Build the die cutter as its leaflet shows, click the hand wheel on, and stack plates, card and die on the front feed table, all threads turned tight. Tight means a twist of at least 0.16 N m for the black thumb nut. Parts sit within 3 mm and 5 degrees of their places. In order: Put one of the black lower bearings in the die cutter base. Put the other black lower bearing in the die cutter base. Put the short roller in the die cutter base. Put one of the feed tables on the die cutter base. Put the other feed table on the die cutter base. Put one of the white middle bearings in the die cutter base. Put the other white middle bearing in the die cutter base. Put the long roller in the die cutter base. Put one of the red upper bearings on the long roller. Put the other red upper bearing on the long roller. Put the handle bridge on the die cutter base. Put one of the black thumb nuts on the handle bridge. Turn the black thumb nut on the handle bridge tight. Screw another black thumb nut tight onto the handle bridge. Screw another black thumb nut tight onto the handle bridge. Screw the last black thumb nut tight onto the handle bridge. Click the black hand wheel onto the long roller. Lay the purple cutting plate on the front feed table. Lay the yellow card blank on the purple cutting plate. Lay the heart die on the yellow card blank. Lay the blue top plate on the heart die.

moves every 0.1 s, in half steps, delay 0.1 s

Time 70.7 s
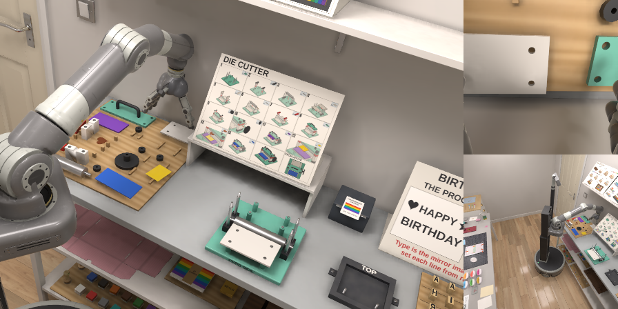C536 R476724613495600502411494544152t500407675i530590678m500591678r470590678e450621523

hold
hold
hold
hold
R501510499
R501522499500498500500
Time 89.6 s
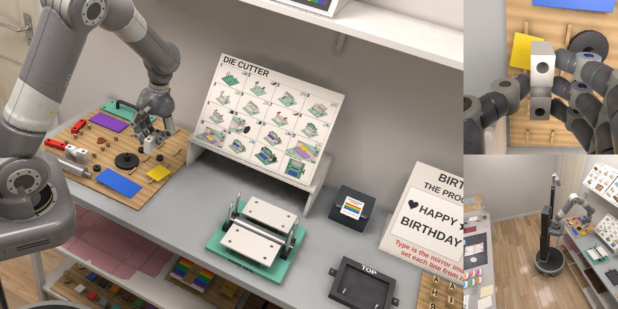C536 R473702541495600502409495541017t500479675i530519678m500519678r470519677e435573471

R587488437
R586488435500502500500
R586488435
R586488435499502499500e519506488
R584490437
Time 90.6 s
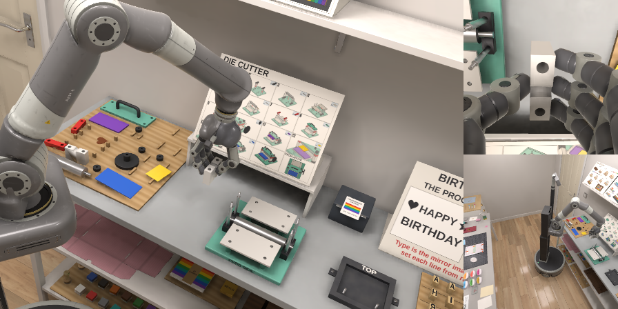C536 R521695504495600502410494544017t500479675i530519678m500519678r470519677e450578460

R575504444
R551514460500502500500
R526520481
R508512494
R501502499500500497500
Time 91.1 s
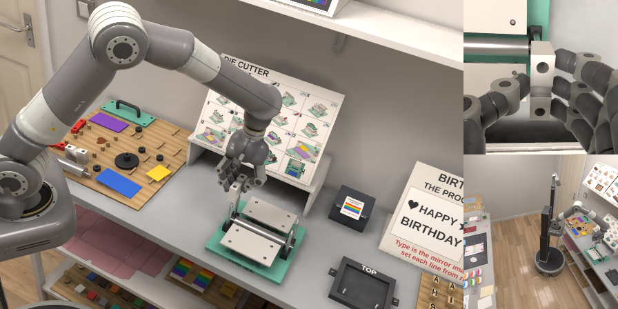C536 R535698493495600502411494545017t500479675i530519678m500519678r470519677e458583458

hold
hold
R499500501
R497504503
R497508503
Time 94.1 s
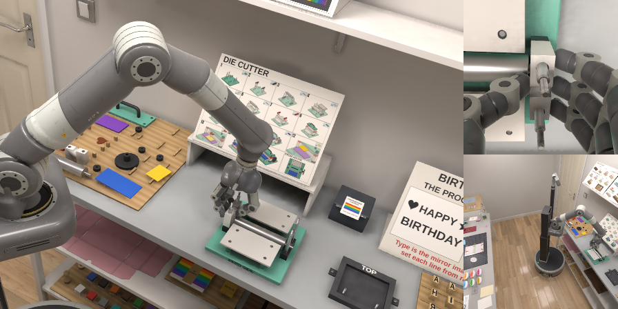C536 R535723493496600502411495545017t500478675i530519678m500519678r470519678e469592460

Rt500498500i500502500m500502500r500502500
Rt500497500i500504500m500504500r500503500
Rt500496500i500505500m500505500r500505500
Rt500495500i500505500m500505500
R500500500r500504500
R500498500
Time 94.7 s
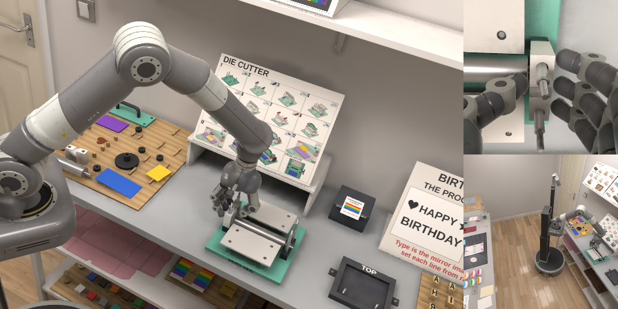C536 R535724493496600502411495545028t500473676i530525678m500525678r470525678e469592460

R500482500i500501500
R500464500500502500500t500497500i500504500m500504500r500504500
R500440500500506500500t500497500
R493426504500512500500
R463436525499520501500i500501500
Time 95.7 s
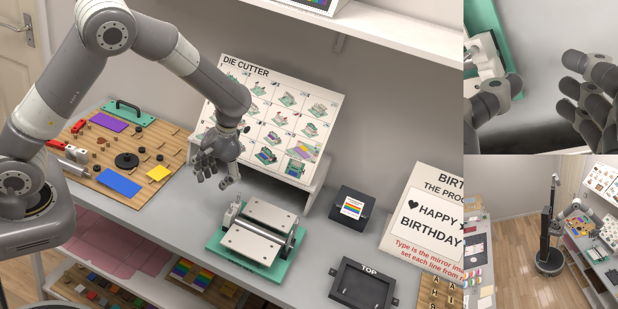C536 R513705509497600503430496572037t500469676i530529678m500530678r470530678e446577465

R404500569500530500500
R403500568501530501500
R401500564501530501500
R397502560501530501500
R394502551501530501500
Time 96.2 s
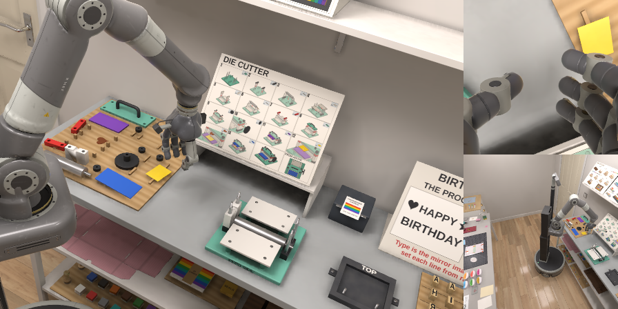C536 R483705530498600504457496590037t500469676i530529678m500530678r470530678e434573470

R391502543500532500500
R388502532500532500500
R385502523501530501500
R383504516501530501500
R383508513500530503500
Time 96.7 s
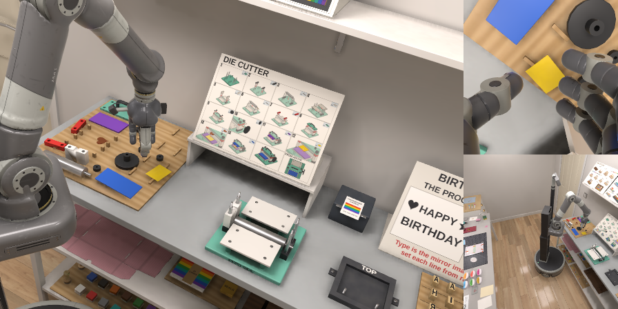C536 R455706538500600504483496598037t500469676i530529678m500530678r470530678e420569470

R383514516500530503500
R385520520500532500500
R389526527500532500500
R392530533500530503500
R399534537500528503500
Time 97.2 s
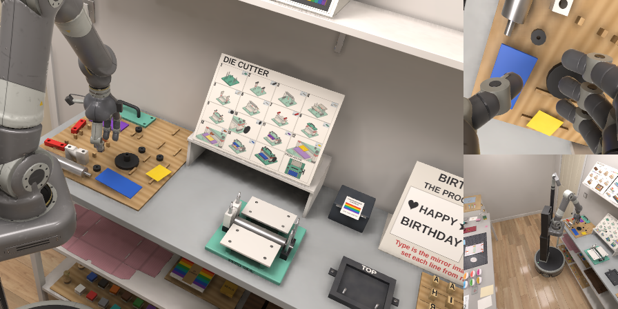C536 R423711545501600504513496599038t500469676i530529678m500530678r470530678e414570477

R408534537501528501500
R433526527501520501500
R458516518501512501500
R482508508501506501500
hold
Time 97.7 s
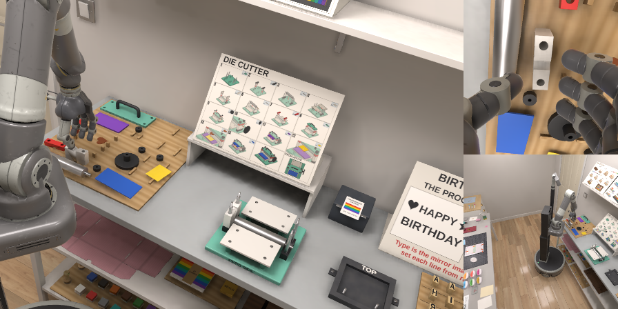C536 R404719553502600503532496595038t500469676i530529678m500530678r470530678e411574487

hold
hold
hold
R502514504
R503528506e495512526
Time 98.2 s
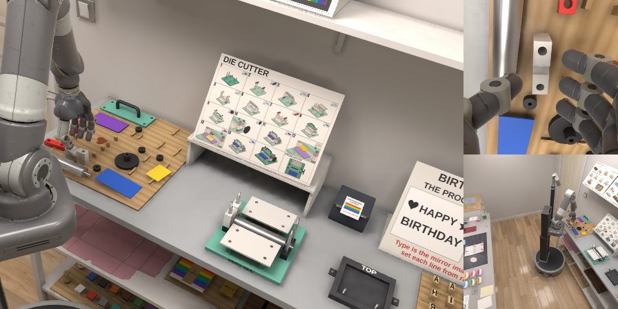C536 R404719553501600504532496595038t500469676i530529678m500530678r470530678e411574488

R503542508e495516534
R502546507501502499500e501520540
R503538503e502516532
R501526501t500504500i500496500m500496500r500497500e499510521
R500512500t500511500i500488500m500488500r500489500
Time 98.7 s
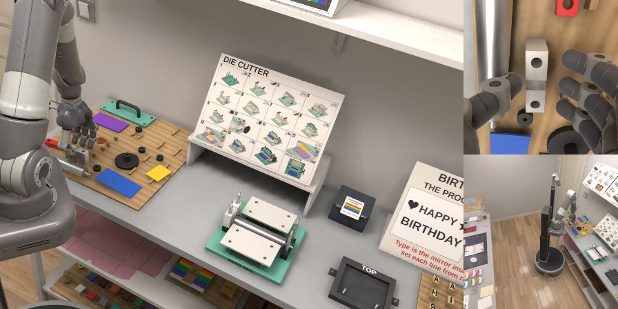C536 R405730554502600504533496594037t500469676i530529678m500530678r470530678e411579497

R500504500t500511500r500489500
Rt500504500i500490500m500489500r500489500
Rt500500499i500502499m500502499r500502499
R500500500t500505497i500502499m500502499r500502499
Rt500512495i500499498m500500498r500501498
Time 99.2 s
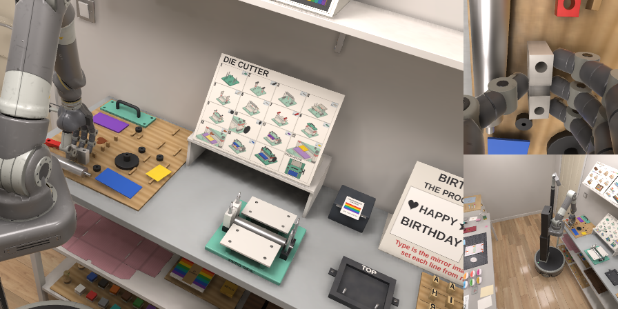C536 R404731554502600504533495594021t500475676i530520678m500520678r470520678e411579498

R501498499m500497499r500497499
R506486497t500510497i500493498m500493498r500494499
R517474491500504500500r500493498
R545464479500514500500m500493498
R573456467500522500500r500494498
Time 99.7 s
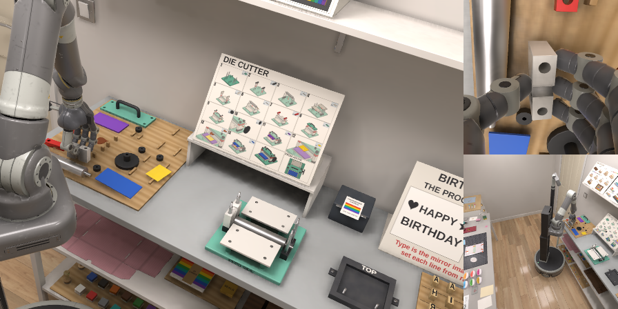C536 R409726552502600504537495593017t500479674i530519677m500520677r470521677e412576492

R586452458500524500500t500511497
R588452456500526500500r500495499
R588456456499526501500
R589456455499526501500
R589458449499528499500t500511495i500493498m500493498r500493498
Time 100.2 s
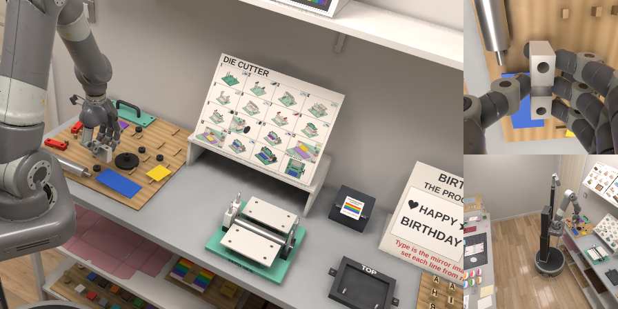C536 R431714541502600504557495582017t500479675i530519677m500520677r470521677e415569474

R586460446499528499500
R585464445499526499500
R587466442499526499500
R587468439499526499500
R583470438499526499500
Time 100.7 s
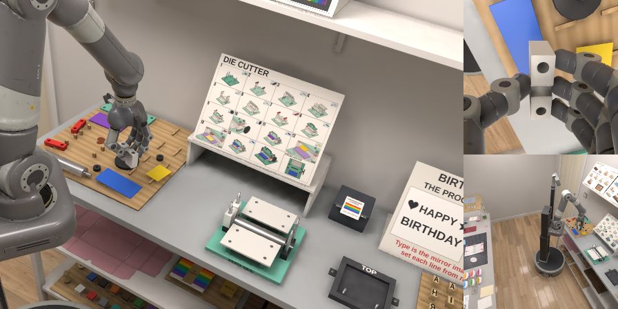C536 R456704525503600504576495565017t500479675i530519677m500520677r470520677e413567462

R583470438497526500500
R586470438497526500500
R589474441499526499500
R592478443499528499500
R593484448499528499500
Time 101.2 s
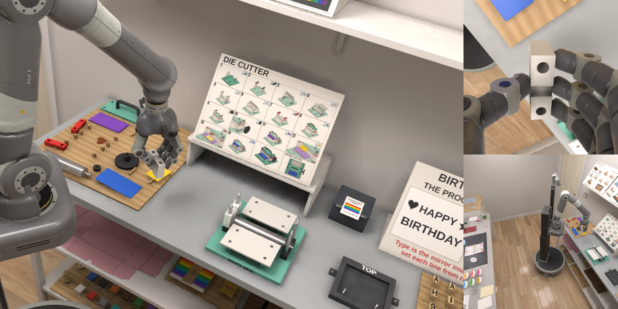C536 R479696508504600503590495543017t500479675i530519677m500519677r470520677e415567458

R598486452499526499500
R600490455499526499500
R601494460499526499500
R602496464499526499500
R605498467501526499500
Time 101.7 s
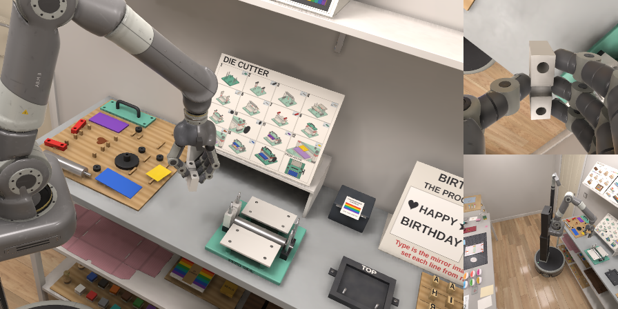C536 R507693495504600501598496519017t500479675i530519677m500519677r470520677e429570464

R605500467501526499500
R605500467499526499500
R605500467499526499500
R604500469500526497500
R604498466500526497500
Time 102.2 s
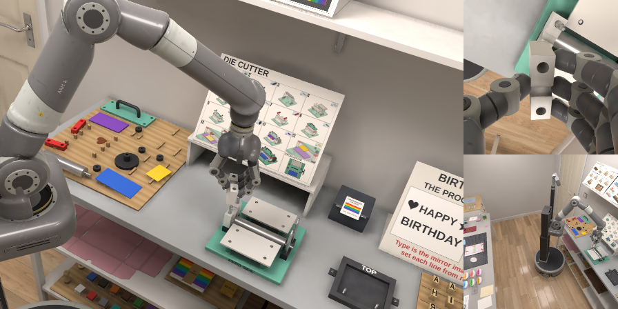C536 R536693485503600499600496493017t500479675i530519677m500519677r470520677e449580469

R604498466500526497500
R604500469500528497500
R604502469500528497500
R601508469501528499500
R593514472501528499500
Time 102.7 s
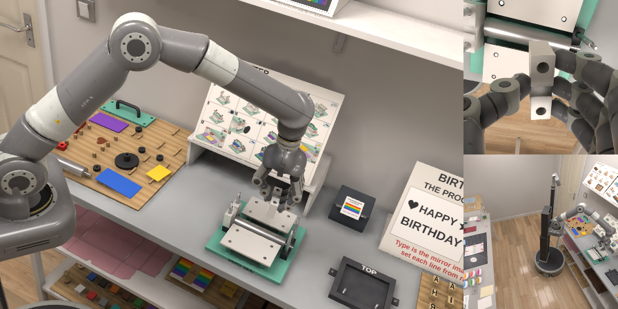C536 R565693476503600498594496467017t500479675i530519677m500519677r470520677e471597471

R565522481500520497500
R534524490500512497500
R511512497
hold
hold
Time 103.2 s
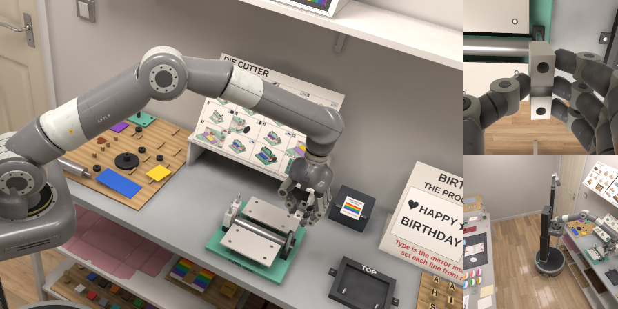C536 R578698471504600498589496454017t500479675i530519677m500519677r470520677e479606470

hold
hold
hold
R497502500498500496500
R496506502493502490500
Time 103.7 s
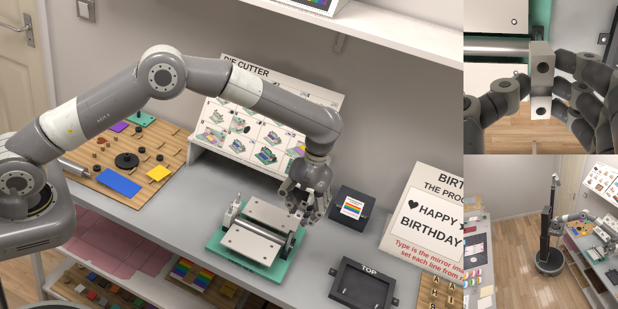C536 R577698471506600497589493454017t500479675i530519677m500519677r470520677e478604471

R497508503491504489500
R497508503496502493500
R500510500
R501510499
R500510500
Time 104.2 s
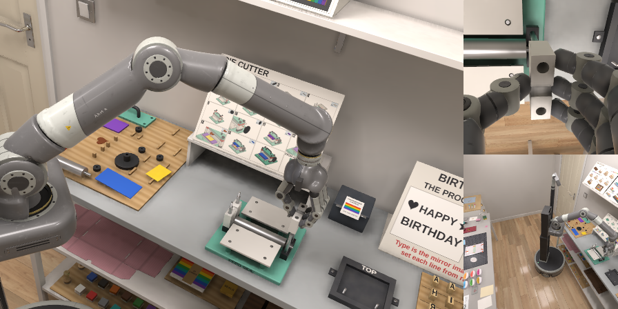C536 R577701472510599493588488454017t500479675i530519677m500519677r470520677e476603473

R499508501
R500508500
R500508500
R500508500
R500508500
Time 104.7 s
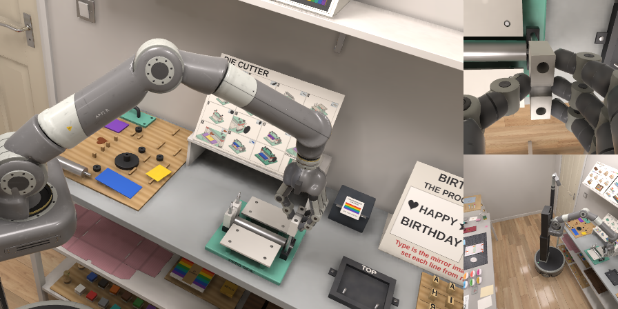C536 R577704472510599493588488454017t500479675i530519677m500519677r470520677e476603473

R500508500
R500510500
R499508499
hold
hold
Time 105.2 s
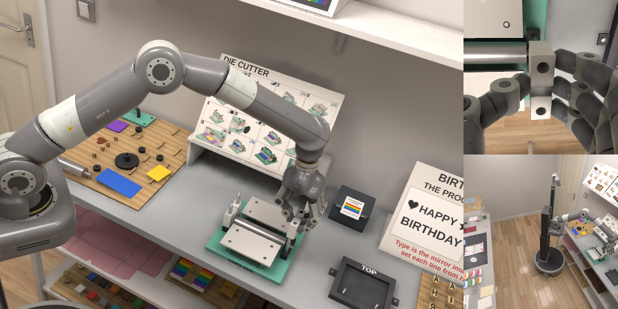C536 R577706472510599493588488454017t500479675i530519677m500519677r470520677e477604473

hold
hold
R500512500t500512496i500494499m500494499
R500530500
R500548500
R500556500
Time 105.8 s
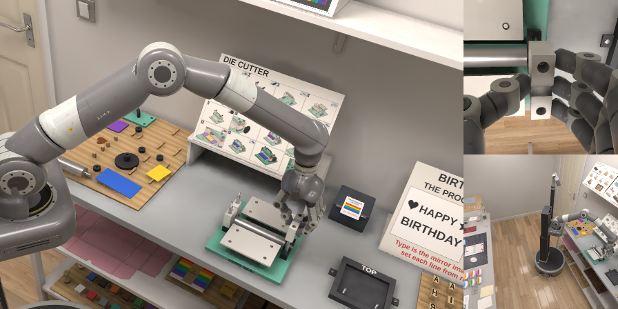C536 R577712472510599493588488454017t500479675i530519678m500520678r470520677e478606474

R501554499
R500546500
R500530500
R500516500t500509497i500495499m500495499r500495499
R500506500t500503499i500498500m500498500r500498500
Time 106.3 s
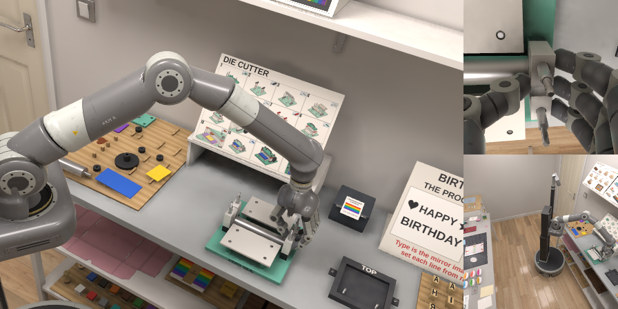C536 R577723472510599493588488454017t500479675i530519678m500519678r470520677e481611475

Rt500499500i500501500m500501500r500501500
Rt500498500i500502500m500502500r500502500
Rt500497500i500504500m500504500r500503500
R500502500t500496500i500505500m500504500r500504500
hold
R500500500t500497500i500503500m500503500
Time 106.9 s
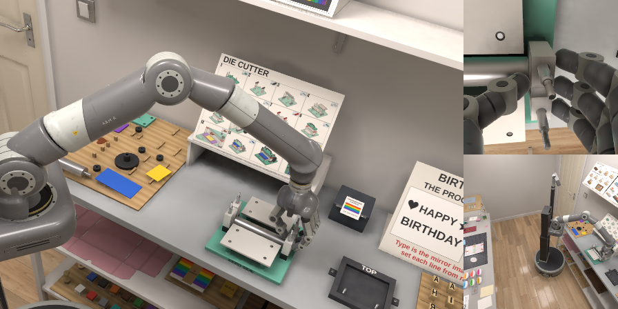C536 R577723472510599493588488454025t500475675i530523678m500524678r470524678e481611475

R500496500t500497500i500502500
R500482500m500502500r500501500
R500464500t500495500i500504500m500504500r500504500
R500444500500498500500t500489501i500511500m500510500r500511501
R494430503500494503500i500510500
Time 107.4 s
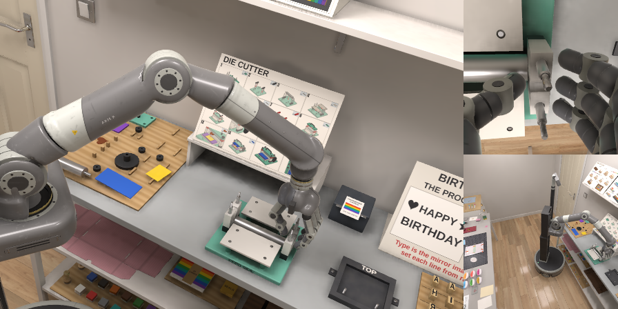C536 R577718472510599494588488454034t500470675i530527678m500528678r470527678e479608474

R467430518500484503500t500493500m500507500r500507500
R436444536502476504500
R412466549502472504500
R401486555500470506500t500499500
R397498560500470506500
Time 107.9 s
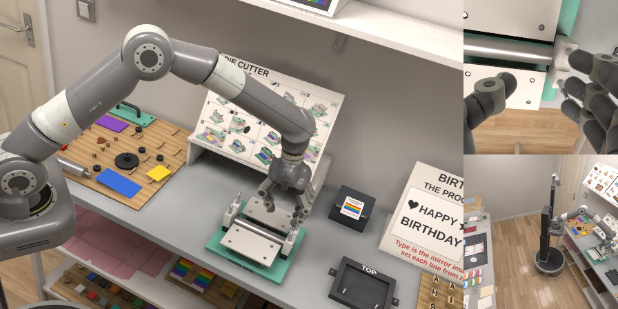C536 R562704480509599497595490472051t500462676i530536678m500536678r470536678e465592474

R397500560500472506500
R396500558500474506500
R397500560500474506500
R398500558500474506500
R398500558500476506500
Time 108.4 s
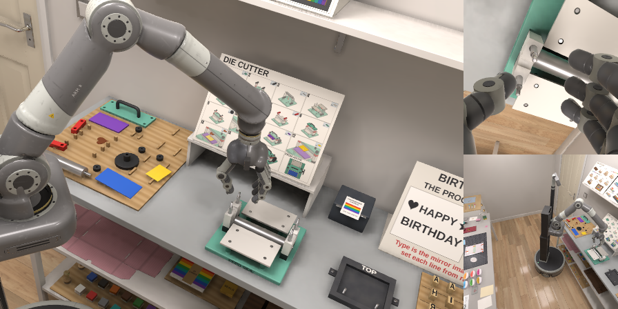C536 R533703497507600499600493498051t500462676i530536678m500536678r470536678e447580475

R398500558500476506500
R397500560500474506500
R396500556500474506500
R394502551500474506500
R394504546497474506500
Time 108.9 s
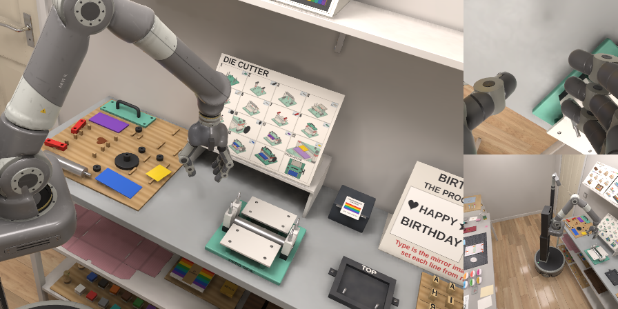C536 R505703514503600500597497523051t500462676i530536678m500536678r470536678e434574474

R391506540497474506500
R386506533499474504500
R386508525499474504500
R385510520499472504500
R383512516497474506500
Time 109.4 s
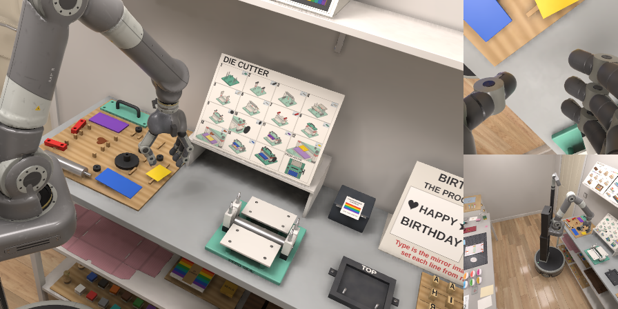C536 R473705524500600499588501547051t500462676i530536678m500536678r470536678e422570471

R384512512497474506500
R386512513499474504500
R386516519499474504500
R388522523497474506500
R388528526497474506500
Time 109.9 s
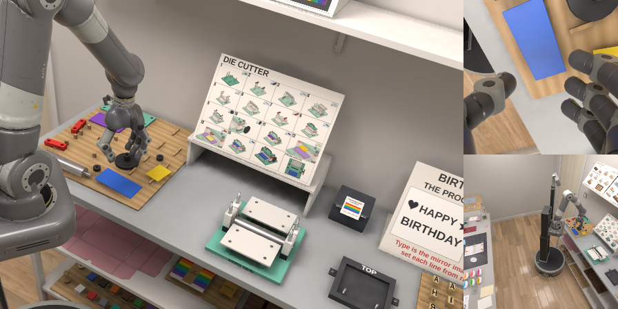C536 R441709529498600496573504568051t500462676i530536678m500536678r470536678e414568470

R392530530499474504500
R394534534499474504500
R395538539497474506500
R401538538497476503500
R409536535497478503500e481524561
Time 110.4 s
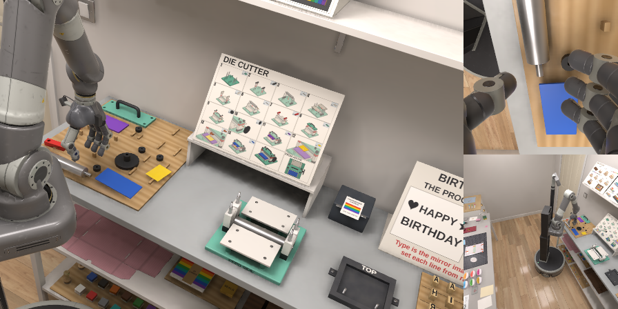C536 R411719538496600492553509584051t500462676i530536678m500536678r470536678e412573485

R431526526500484503500e482518546
R457516517500490503500
R482506508
R497502503501498501500
hold
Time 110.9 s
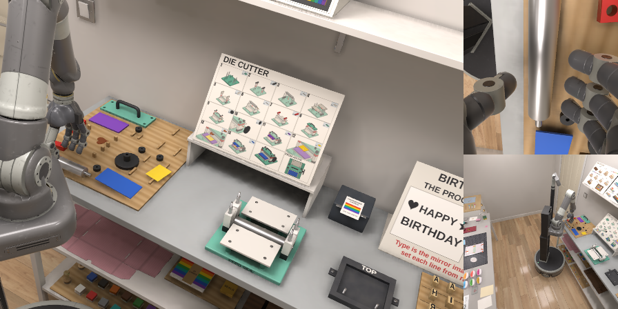C536 R397724544496599490543511590051t500462676i530536678m500536678r470536678e410576492

hold
R500514497
R500530494
R500542494500502500500
R500548494
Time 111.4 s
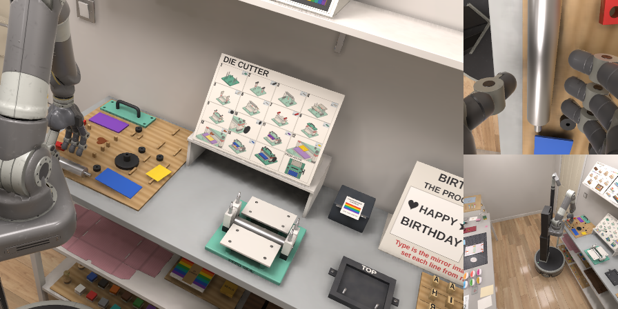C536 R397729543495599491543510590051t500462676i530536678m500536678r470536678e410578497

R500538494
R500524497t500504500i500495500m500495500r500496500
R500514497t500512500i500488500m500488500r500488500
Rt500512500i500488500m500488500
Rt500501500i500499500m500499500r500500501
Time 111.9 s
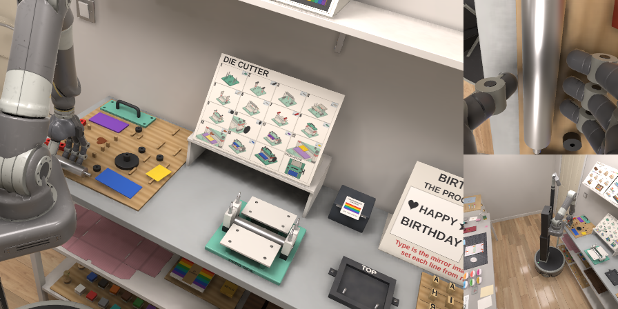C536 R397736543495600491544510589040t500467676i530530678m500531678r470530678e410581502

Rt500507498i500497499m500496499r500498499
Rt500516494i500493497m500492497r500492497
Rt500526490i500486496m500486496r500487496
R501500499t500524490m500486496r500486496
R504488498500502500500t500524490i500486496m500485496r500485496
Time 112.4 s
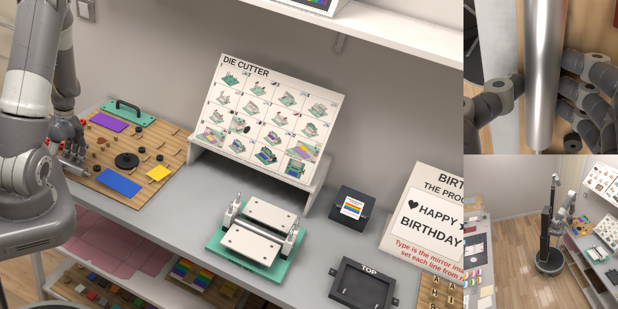C536 R397737542496600491544510589030t500473675i530526677m500527677r470527677e410581502

R514472494500508500500
R538452486500522500500i500486496
R563436477500538500500
R576432472499546501500
R580434471499548501500
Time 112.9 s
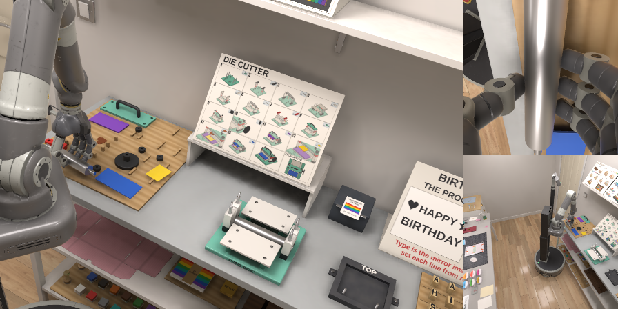C536 R407726538494600492562510578029t500473675i530526678m500526678r470526678e413574487

R583438473500548500500
R586440476500548500500
R588444476500548500500
R593450480499548499500
R597456484497548500500
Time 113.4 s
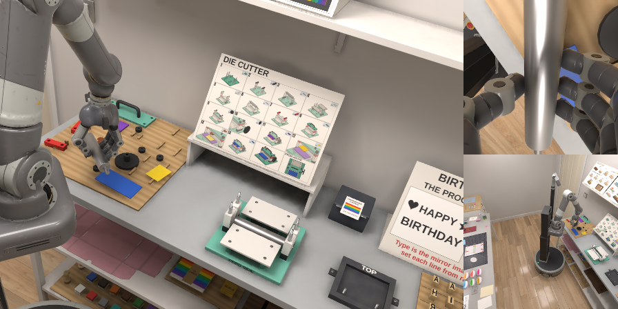C536 R431710531490599497590510542029t500473675i530526678m500526678r470526678e413568470

R599462489499548499500
R603468490499548499500
R602472491500548500500
R603476493500548500500
R603478490499548499500
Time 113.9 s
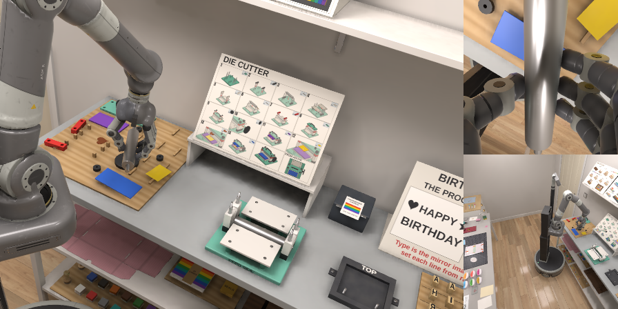C536 R459701528489599501599511496029t500473675i530526678m500526678r470526678e419569469

R603480484500548497500
R601482477500548497500
R600484470500548500500
R598488466500548500500
R596492459500548497500
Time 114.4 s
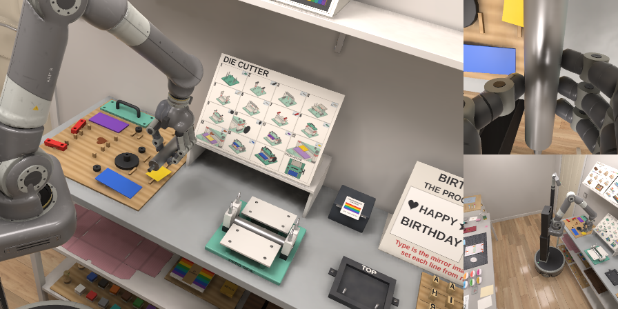C536 R487697521490599505586511451029t500473675i530526678m500526678r470526678e428572473

R593494453500548497500
R592494449500548497500
R590496448501546499500
R589496446500546500500
R589496446499548499500
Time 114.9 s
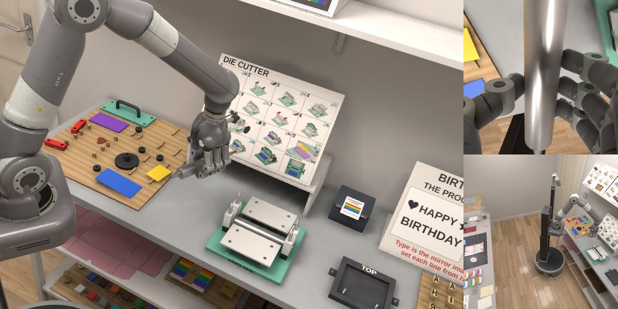C536 R516697506494599509551511415029t500473675i530526678m500526678r470526678e440576475

R590496448500548497500
R589496446500546497500
R590496445499548499500
R590500448500550500500
R585514451501554499500
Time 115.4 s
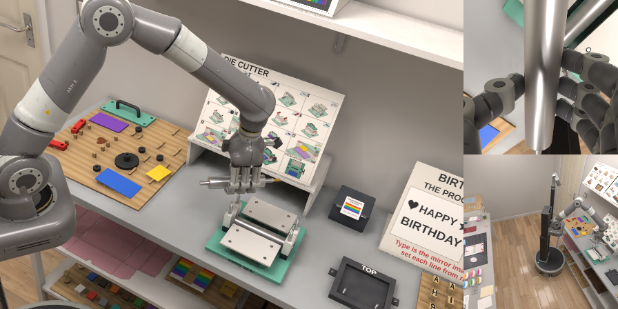C536 R539697492498599510511510401029t500473675i530526678m500526678r470526678e454585477

R578528452500560497500
R563550463500558497500
R542566476500550497500
R521558487499536499500
R506536497500522497500
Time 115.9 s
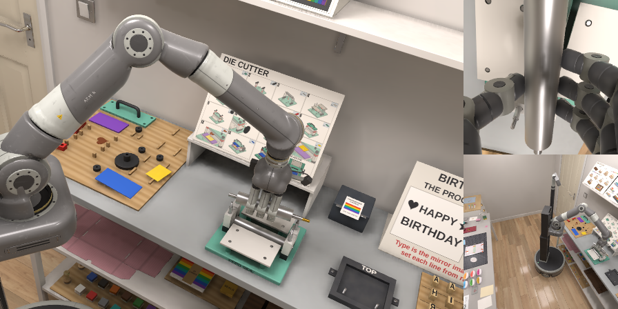C536 R556711482503599510461510409029t500473675i530526678m500526678r470526678e467597481

R497514500500510497500
R496502499
hold
R499496501
hold
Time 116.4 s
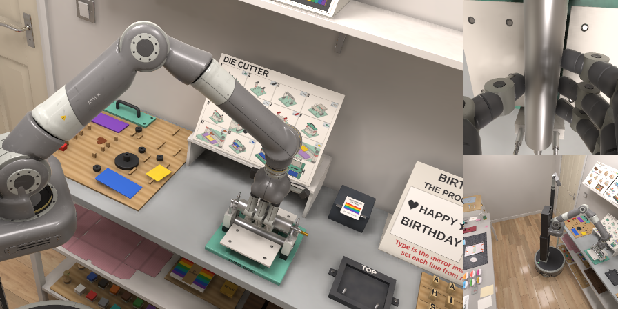C536 R556714482504599509455510411029t500473675i530526678m500526678r470526678e467597482

hold
hold
R497494500
hold
hold
hold
